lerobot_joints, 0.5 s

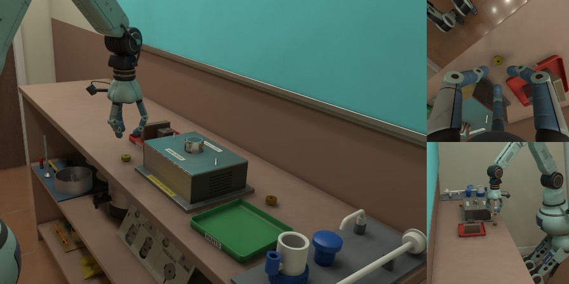R joints -24 16 110 -6 46 1, 396 183 96, 1 0 -100, 89 45 1, 38, tips 0 -27 146, 23 13 146, -23 13 146. Torso joints 243. Base. Camera -60 -831 502, 56 74 -36, 81 -58 6
{"j1.pos": -24.4, "j2.pos": 16.1, "j3.pos": 109.6, "j4.pos": -5.6, "j5.pos": 45.6, "j6.pos": 1.1, "grip.pos": 27, "thumb_x.pos": 0.0, "thumb_y.pos": -26.9, "thumb_z.pos": 146.4, "index_x.pos": 23.5, "index_y.pos": 13.5, "index_z.pos": 145.9, "middle_x.pos": -23.4, "middle_y.pos": 13.3, "middle_z.pos": 146.1, "t1.pos": 243.4, "forward.pos": 0.0, "left.pos": 0.0, "turn_left.pos": 0.0}

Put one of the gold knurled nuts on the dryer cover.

{"j1.pos": -24.3, "j2.pos": 21.4, "j3.pos": 111.4, "j4.pos": -6.2, "j5.pos": 38.6, "j6.pos": 0.1, "grip.pos": 28, "thumb_x.pos": 0.0, "thumb_y.pos": -27.3, "thumb_z.pos": 146.5, "index_x.pos": 24.3, "index_y.pos": 13.9, "index_z.pos": 146.1, "middle_x.pos": -24.3, "middle_y.pos": 13.6, "middle_z.pos": 146.3, "t1.pos": 243.4, "forward.pos": 0.0, "left.pos": -0.1, "turn_left.pos": 0.0}
